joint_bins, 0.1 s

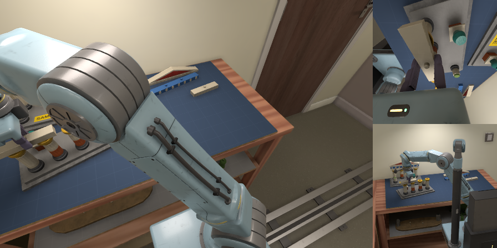R joints -51 31 -3 71 -26 93 97, 431 428 140, 0 1 -100, 97 23 0, 29. Torso joints 380. Base. Camera 12 155 505, 61 -25 -75, -39 -92 0

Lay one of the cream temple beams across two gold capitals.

128 128 128 128 129 127 128 139 128 128 128 128
